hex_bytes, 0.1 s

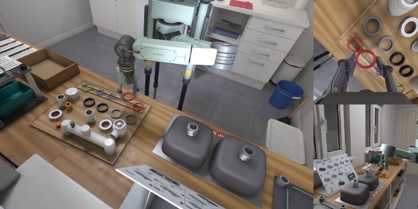R -94 568 608, 0 100 0, -91 0 -42, 56. Base. Camera 659, 5 72 69, 100 -7 0

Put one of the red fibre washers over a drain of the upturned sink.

9157727608008008008DB800800800
